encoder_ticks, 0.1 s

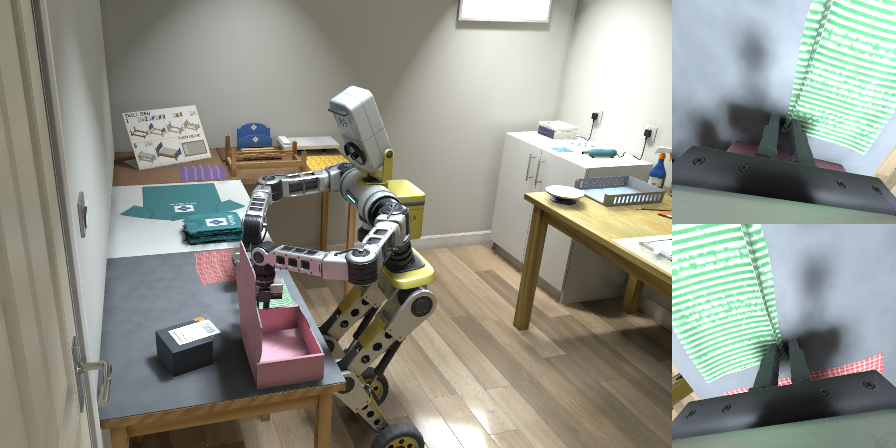R joints 85 3 -92 75 -98 85 -17, 470 50 16, 7 0 -100, 100 -1 7, 15. L joints 83 54 -89 97 -97 83 -47, 475 272 16, 6 0 -100, -100 0 -6, 15. Torso joints 296. Base. Camera 765 1812 955, -29 -88 -38, -95 30 4
3017,2081,1000,2897,936,3016,1852,15,2992,2667,1036,3155,940,2997,1515,15,296,0,0,2048

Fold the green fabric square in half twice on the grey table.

3019,2082,1001,2898,937,3018,1853,15,2997,2669,1039,3158,944,3003,1515,15,296,0,0,2048
